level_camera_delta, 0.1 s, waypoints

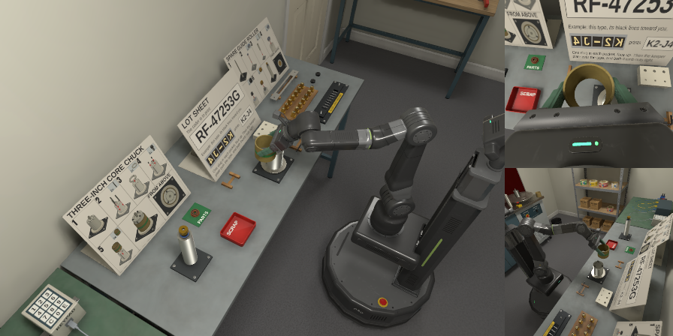R 50 1092 1037, -66 72 22, 32 0 95, 83. Base. Camera 1293, 0 76 65, 100 0 0

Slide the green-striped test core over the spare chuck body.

R533500553500503499499 B500500500
